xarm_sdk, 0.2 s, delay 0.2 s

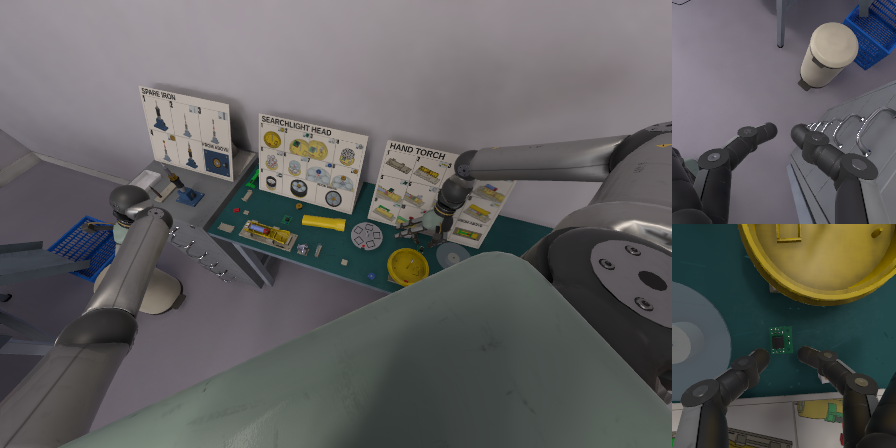R 336 -462 44, -15 19 -97, 66 75 5, 25, tips 0 -22 145, 23 103 129, 0 20 147, -23 103 129. L 658 434 107, 4 54 -84, 100 -7 0, 12, tips 0 16 145, 23 -102 129, 0 -14 146, -23 -101 131. Base. Head -23 57. Camera 119 -29 748, 49 -21 -84, -39 -92 0
right.set_servo_cartesian([335.7, -462.0, 43.6, 177.2, -13.6, 139.6])
right.set_gripper_position(168)
right.move_thumb(0.0, -22.4, 144.8)
right.move_index(23.0, 102.6, 128.9)
right.move_middle(0.0, 20.2, 146.5)
right.move_ring(-23.0, 102.6, 129.1)
left.set_servo_cartesian([657.7, 433.7, 106.9, 179.9, -32.9, 86.0])
left.set_gripper_position(80)
left.move_thumb(0.0, 15.6, 144.9)
left.move_index(23.0, -102.0, 129.4)
left.move_middle(0.0, -13.9, 146.5)
left.move_ring(-23.0, -100.7, 131.0)
base.move(0.0, 0.0, 0.0)
head.move(-23.3, 57.4)

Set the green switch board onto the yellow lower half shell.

right.set_servo_cartesian([329.9, -461.5, 35.1, 177.4, -13.1, 138.5])
right.set_gripper_position(172)
right.move_thumb(0.0, -22.8, 144.9)
right.move_index(23.0, 102.7, 128.8)
right.move_middle(0.0, 20.6, 146.6)
right.move_ring(-23.0, 102.2, 128.6)
left.set_servo_cartesian([657.6, 433.7, 106.9, 179.9, -32.9, 86.0])
left.move_thumb(0.0, 15.2, 145.1)
left.move_index(23.0, -102.5, 128.6)
left.move_middle(0.0, -14.0, 146.4)
left.move_ring(-23.0, -103.3, 128.4)
base.move(0.0, 0.1, 0.0)
